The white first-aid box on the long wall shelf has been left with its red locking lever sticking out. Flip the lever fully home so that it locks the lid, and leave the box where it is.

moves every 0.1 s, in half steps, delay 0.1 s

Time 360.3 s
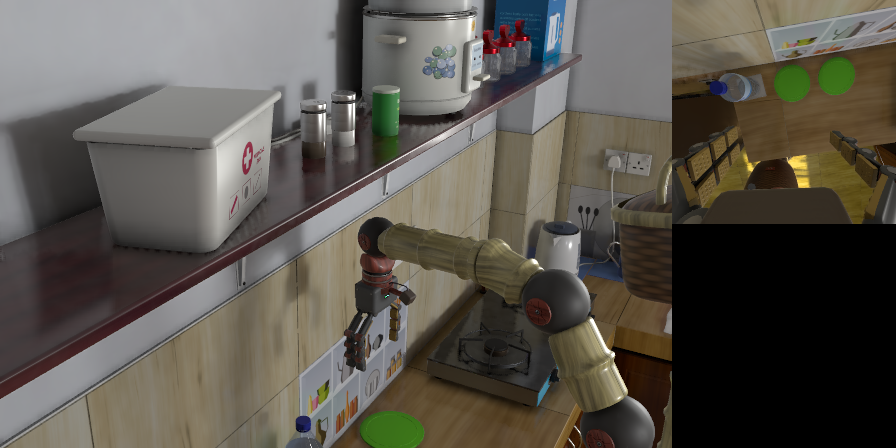C522 R522722606500600500559500580132e595650530

R504498500
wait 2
R516488492499502507468
R530478480498504514500
R548462466497504520500
R556450455494504523500
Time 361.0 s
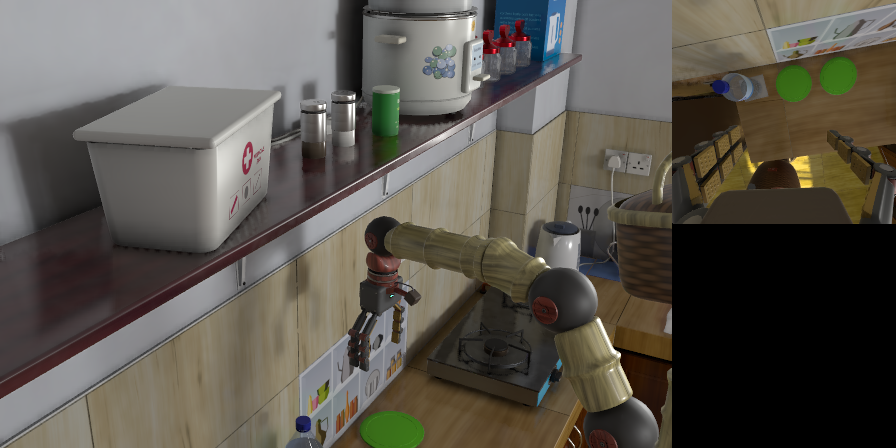C522 R526720603493600500561504579119e603646524

R553434450495506525500
R546424445495506525500
R535416441494506523500
R526412441494506523500
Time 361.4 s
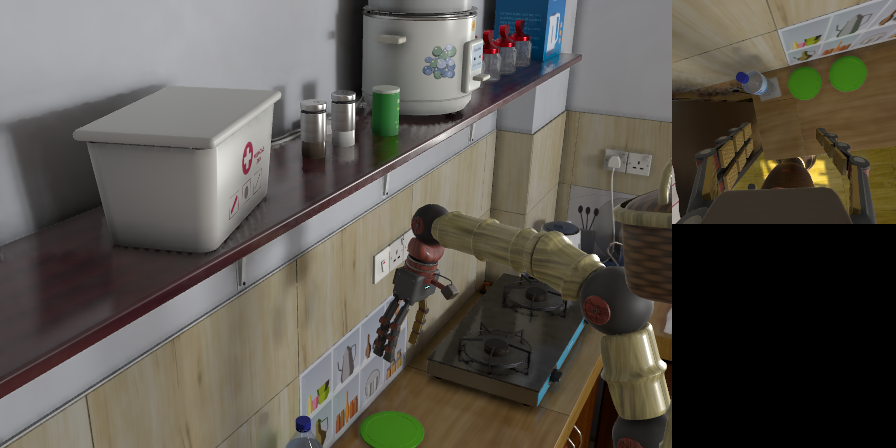C522 R537704590472596497562520576100e618640509

R518408443494506523500
R513406443494504523500
R509404443495504525500
R504404444495506525500
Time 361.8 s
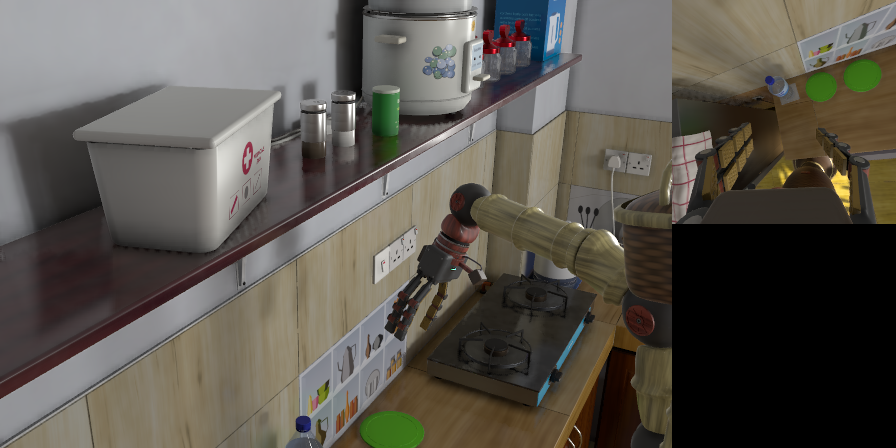C522 R539687579458590496560532573100e628638496

R500404444492506524500
R495402446494504523500
R492402450495504525500
R492402450495506525500
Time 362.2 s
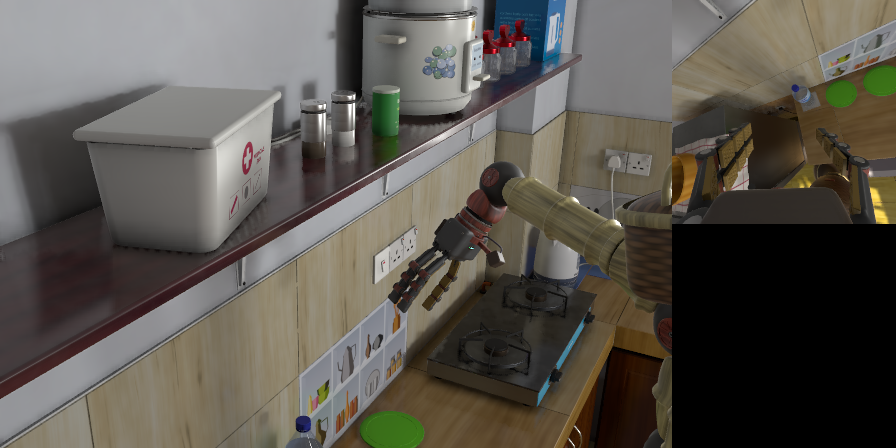C522 R538666567442581495556545570100e634638486

R491402448493506526500
R489400449495504525500
R487404450495504525500
R486402451495506525500
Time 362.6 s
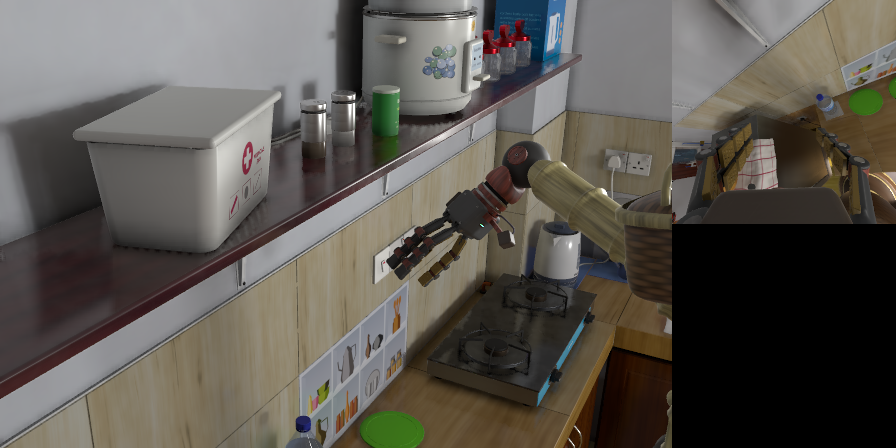C522 R535643555426567495549558565100e638639480

R485402449496506527500
R483402450496504527500
R484402452494504528500
R482400453493506526500
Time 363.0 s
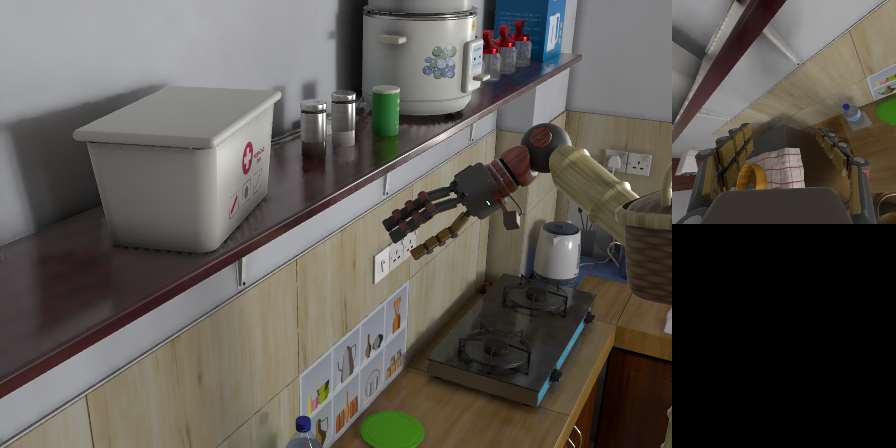C522 R531625545416554496541567562100e642639475

R482402453495506525500
R482404453496504527500
R486410456496504527500
R487420462497506524500
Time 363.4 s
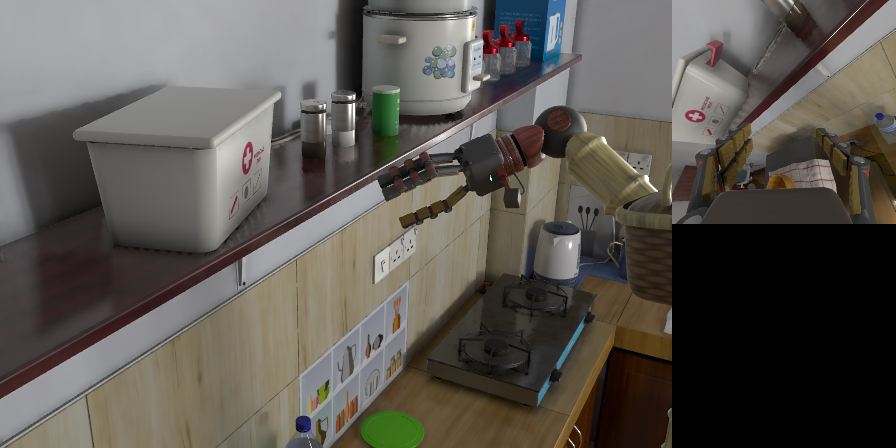C522 R526605535408538498530576557100e646640474

R491436471497504520500
R495454478497502515500
R499474489
hold
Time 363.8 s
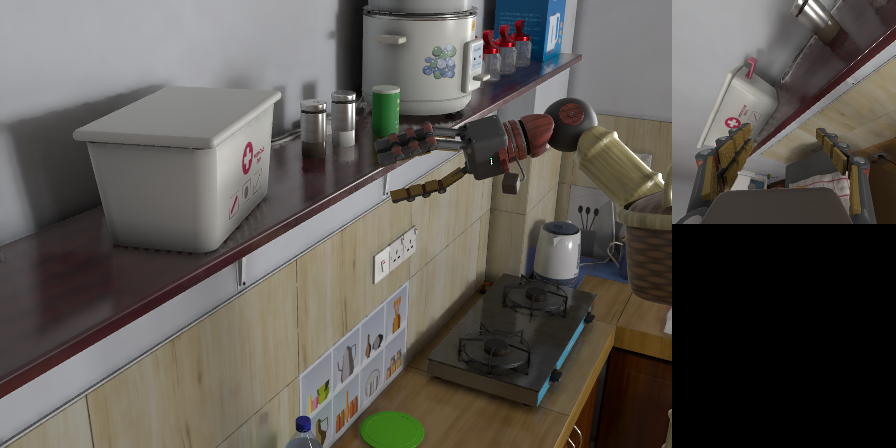C522 R523593528404527500522581555100e649640475

R504496503
hold
hold
R505490502e504492498
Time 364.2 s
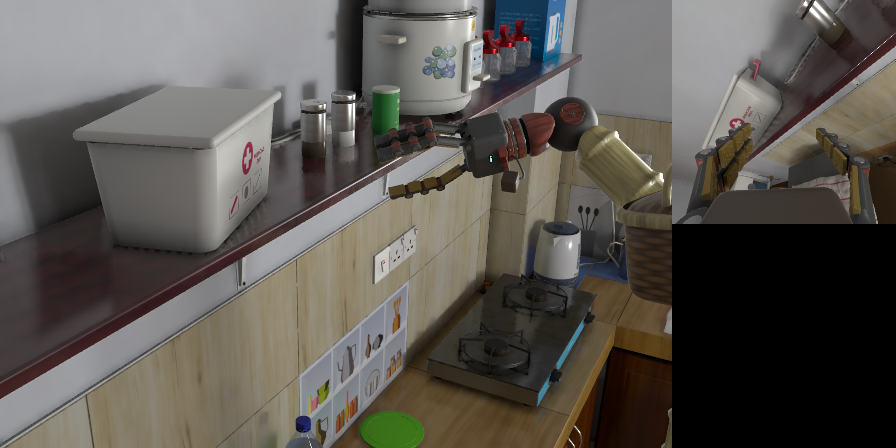C522 R523593528403526500522581555100e649640475

R505476502e504480498
R505462502e502464499
R505452502e501456502
R505442502e497452504
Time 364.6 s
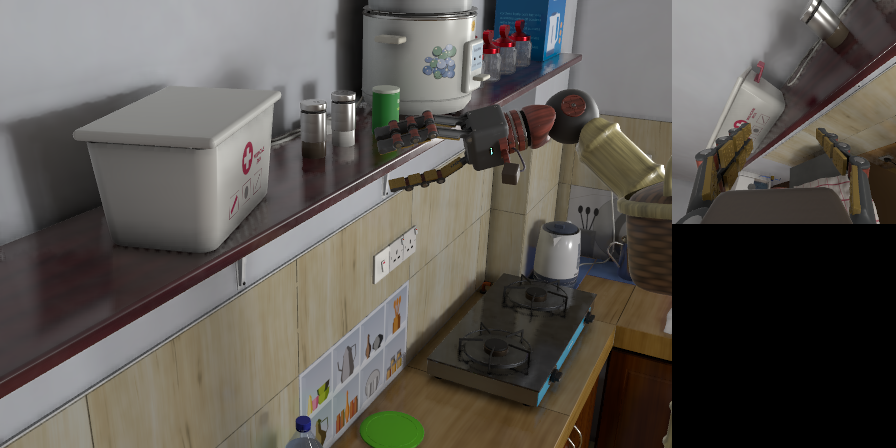C522 R523586528403526500521581555100e649634475

R505440502e497454506
R505448502e499456503
R503454501e503458501
R504458500e504458498
